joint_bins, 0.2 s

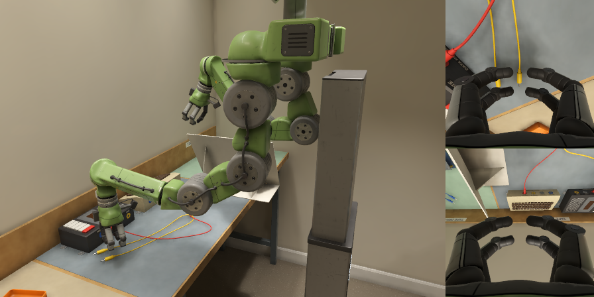R joints 4 -24 96 71 74 -163 -21, 503 -229 356, 42 -3 -91, 1 100 -3, 20, tips 18 -18 131, 18 18 131, -18 18 131, -18 -17 131. L joints 8 1 44 57 134 128 94, 531 258 50, 0 0 -100, -85 53 0, 20, tips 19 18 130, 18 -18 130, -18 -18 131, -18 18 130. Torso joints 796. Base. Camera -179 914 660, 41 -86 -31, -91 -42 -2

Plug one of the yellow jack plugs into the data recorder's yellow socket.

128 128 128 128 128 128 128 39 128 128 128 128 128 128 128 128 128 128 128 128 128 132 116 128 136 115 138 40 128 128 128 128 128 128 128 128 128 128 128 128 128 128 128 128
